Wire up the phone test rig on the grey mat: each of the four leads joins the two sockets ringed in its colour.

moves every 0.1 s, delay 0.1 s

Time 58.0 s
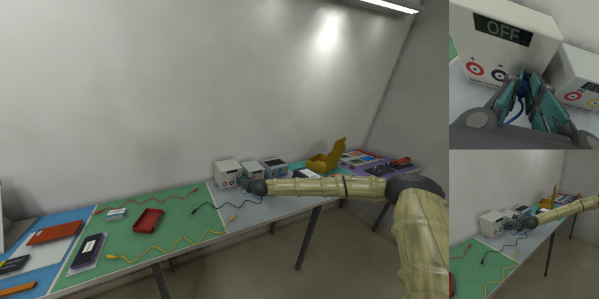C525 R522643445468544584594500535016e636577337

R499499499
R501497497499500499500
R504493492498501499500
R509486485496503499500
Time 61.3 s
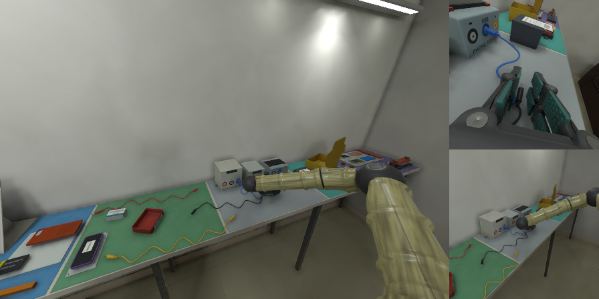C525 R578650435580545540545500411022e621574348

R501505500
R499502499
hold
R499500500500500500489
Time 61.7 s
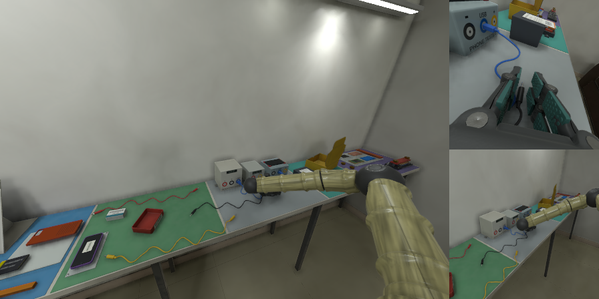C525 R579653435580545540545500411022e621575348

hold
hold
hold
hold
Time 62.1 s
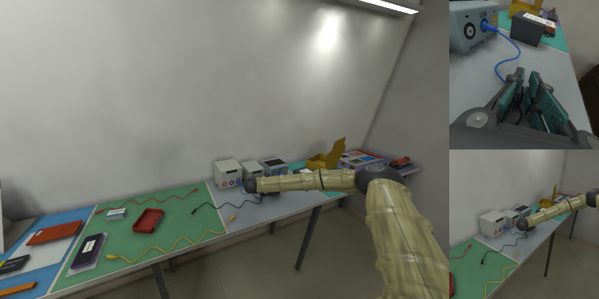C525 R579653435580545540545500411011e621575348

R501499498
R502499495
R503500492
R504500490
R504499492
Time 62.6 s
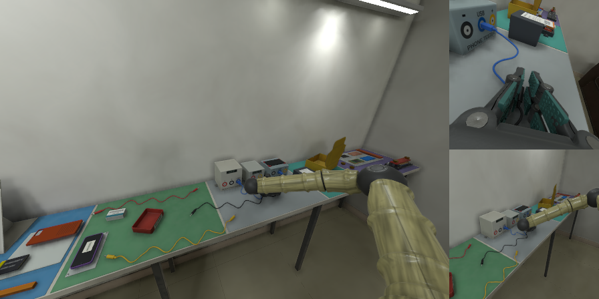C525 R580653433580545541545500411012e622575347

R503499494500500500510
hold
R500500499
hold
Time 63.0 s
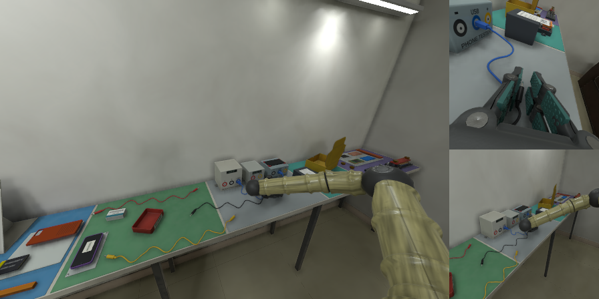C525 R581653430580545541546500411022e624575346

hold
R500499500
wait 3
R498500499500501500500
R497501499
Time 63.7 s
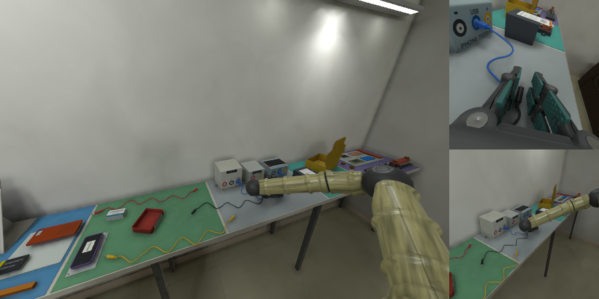C525 R581653430580545540545500411022e625575346

R495503499500502500500
R494504498500502500500
R495504498500502500500
R496504498
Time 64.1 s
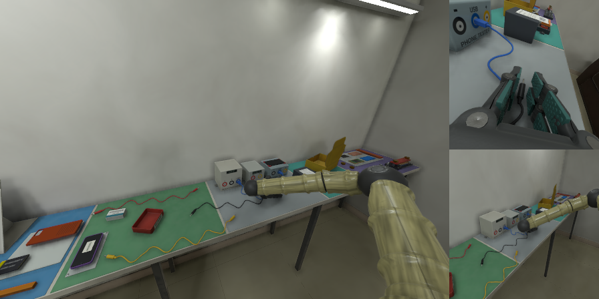C525 R579654430581544538543500410022e623576347

R496504498499500500478
hold
hold
hold
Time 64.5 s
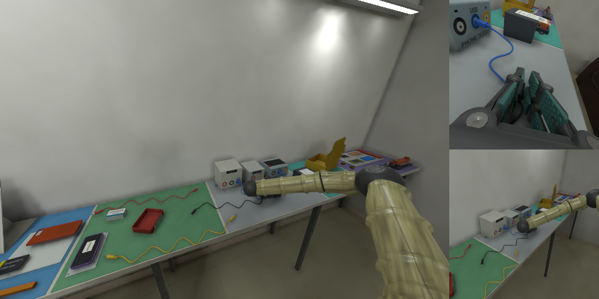C525 R579654430582544538542501409011e621576348

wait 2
R498498498
R499491498498499501500
R500482500498495502500
R503476504497491502500
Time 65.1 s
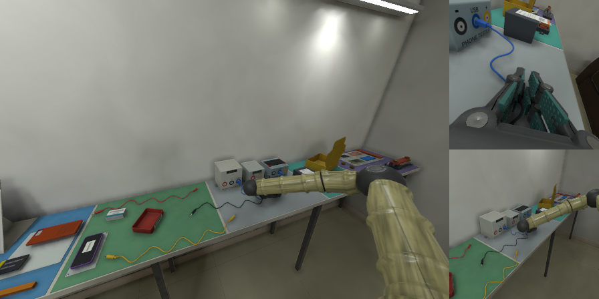C525 R579653430581545538543500409011e622575347

R506477508496485504500
R507482511495480505500
R509486512494477506500
R509489512494476506500
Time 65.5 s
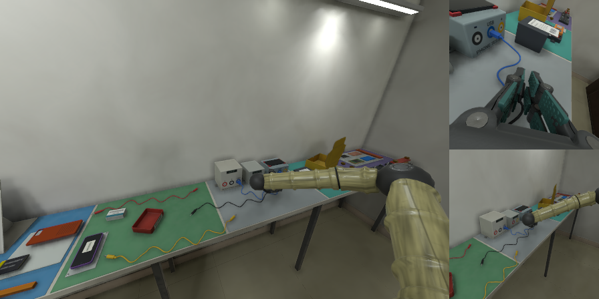C525 R581644433569551551560498420011e632569339

R508491512495475505500
R508492513496475504500
R509495513497475504500
R509496513499475503500e530512466
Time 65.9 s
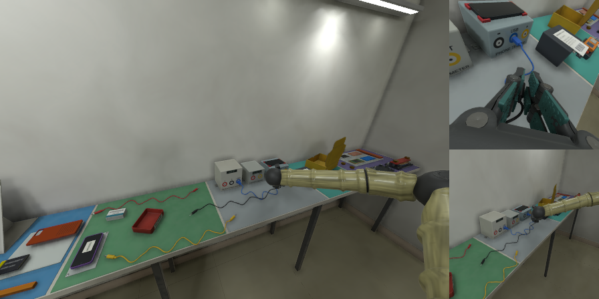C525 R584640439544560567585498447011e645568325

R509499513502474502500e527514467
R509502512504474502500
R508504512506475501500
R509505512507475500500
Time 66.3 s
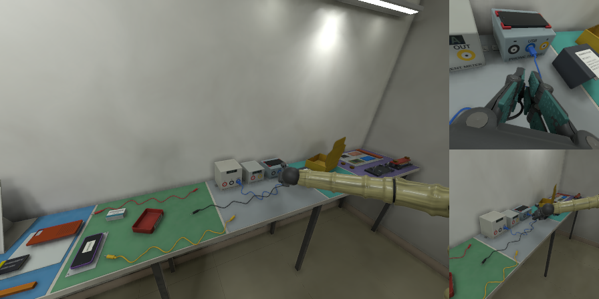C525 R588639444514560578598501481011e656573312

R509506512508476500500
R508506511509477500500
R506506509508480500500
R506505507506483500500
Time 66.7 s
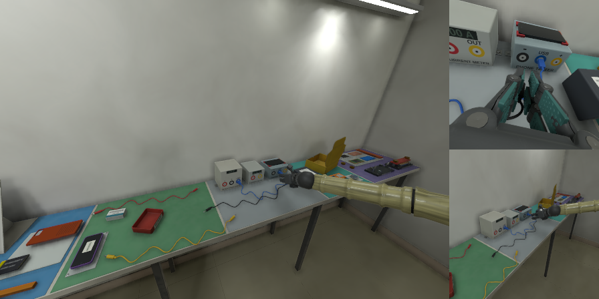C525 R591641450486551585599501516011e661577304

R504503504504489500500
R502501502503493500500
R500500501
hold
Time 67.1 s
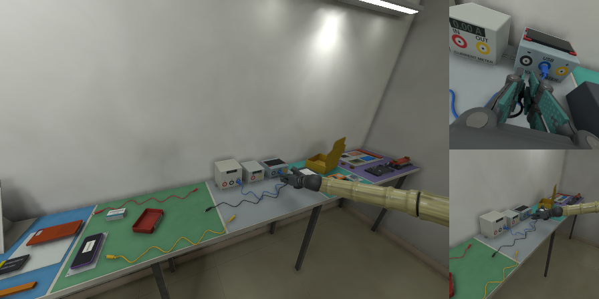C525 R593643452470545584594500534011e662577302

hold
hold
hold
R498500503
R496500508
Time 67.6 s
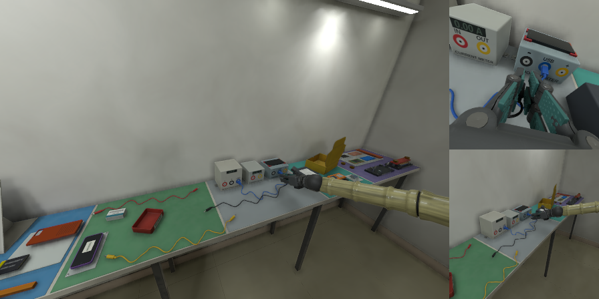C525 R593643452469544584594500534011e662577302

R494500515500499500500
R492501520
R492501520
R492500518501500500500
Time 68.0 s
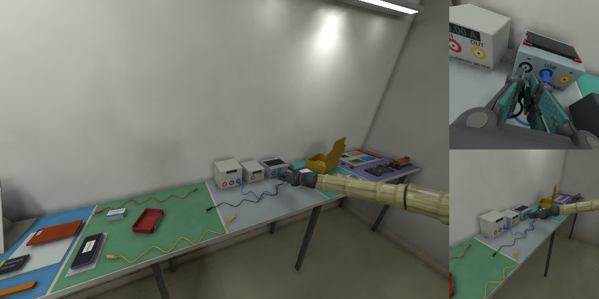C525 R591643459468544584593500535011e659575308

R494499513
R496499509
R497499506
R498499505
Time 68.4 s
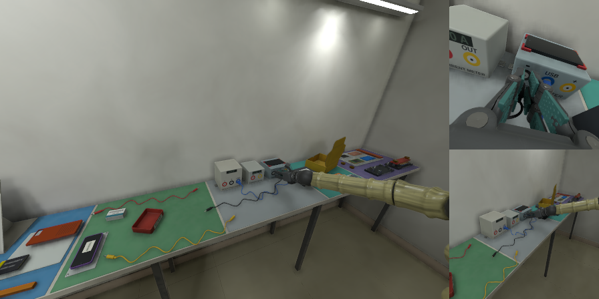C525 R589643465468544584593500536011e655576314

R498499505
R497499504
R497498504
R497498505
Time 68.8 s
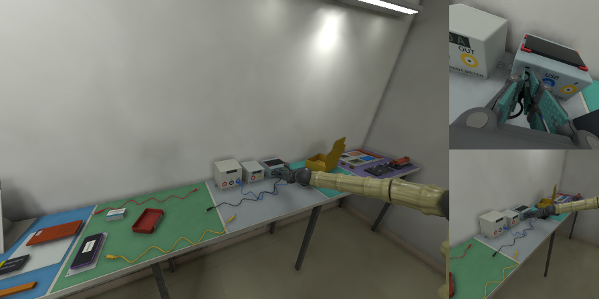C525 R588644466469545584594500535011e654574316

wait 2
R498498504
R498498503
R499498501
R499498499
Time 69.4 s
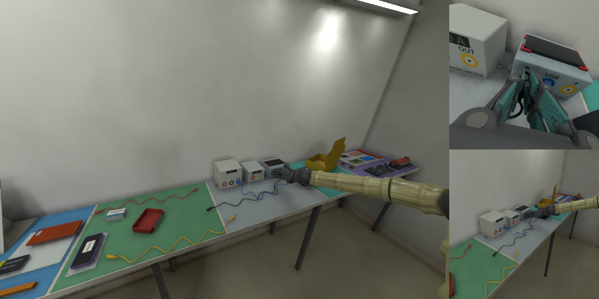C525 R588644466469545584594500535011e653574316

R500498497
R500498496
R500498499
R499498502500499500500
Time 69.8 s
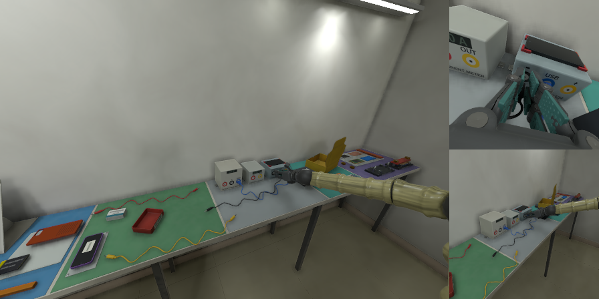C525 R589643465468544584594500535011e655575315

R498499504
R497499504
hold
R498499501
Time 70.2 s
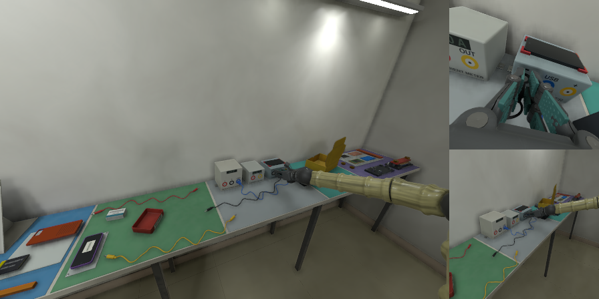C525 R588643466468544584593500536011e654574316

R499499501
hold
hold
R498499503
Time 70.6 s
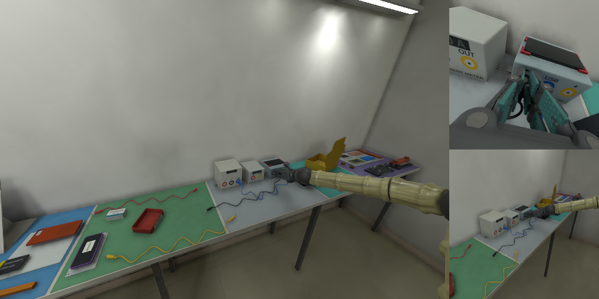C525 R588643467468544584593500536011e653574317

R497499505
hold
R499499502500500500510
R499499501500500500507
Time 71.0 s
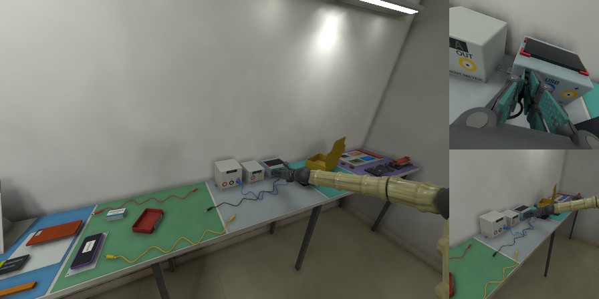C525 R588643468468544584593500536011e652574318

hold
hold
R500500499
R500499497
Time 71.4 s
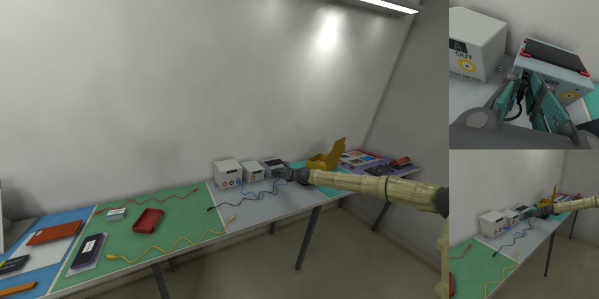C525 R587643468468544584593500536018e652573318

R501499496500501500500
R501499495
R501500495499501500500
hold
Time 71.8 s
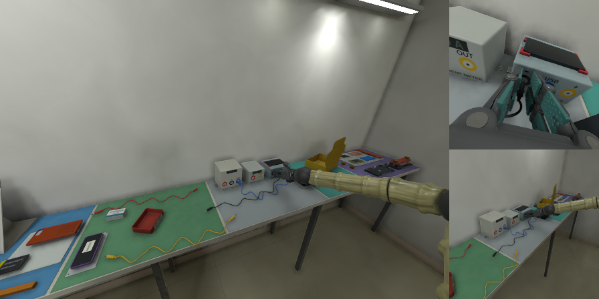C525 R588643467469544584594500535018e653574317

hold
hold
R499499500500500500482
hold
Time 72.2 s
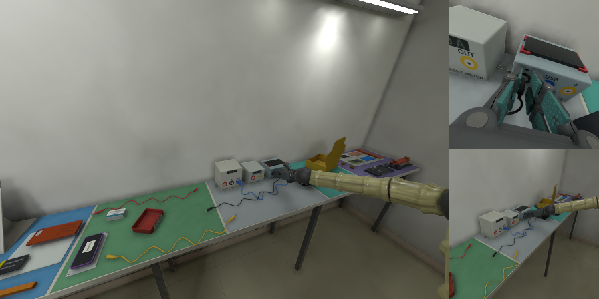C525 R588643466469545584594500535018e653574316

hold
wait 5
R499498499
hold
hold
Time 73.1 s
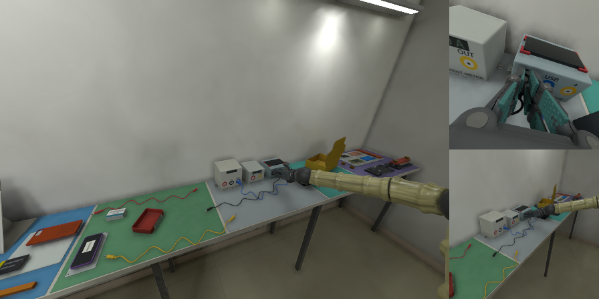C525 R588643466469545584594500535011e653574316

hold
R498499502
R497499505
R496499507501500500500
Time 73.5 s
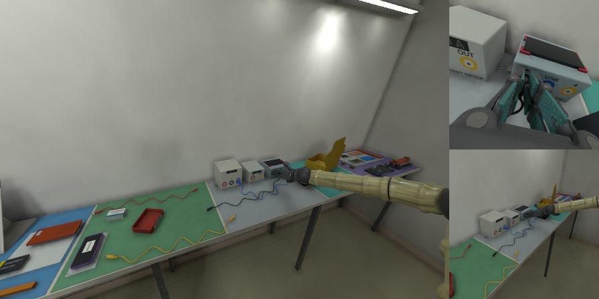C525 R588643467469545584594500535011e653573317

R496500509502500501500
R496500510503500501500
R496501509503500501500
hold
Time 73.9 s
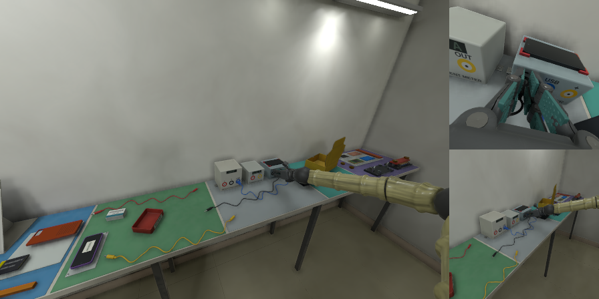C525 R587643469469544584594500534011e652575319

R496500508
R497499503501500500500
R499499499499500499500
R500499498
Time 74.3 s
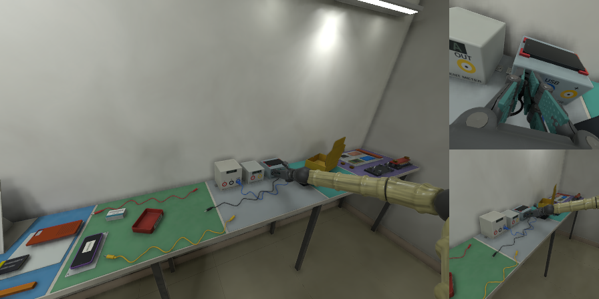C525 R587643468470544584594500534011e652575318

R500499498
hold
hold
R500500498500500500513
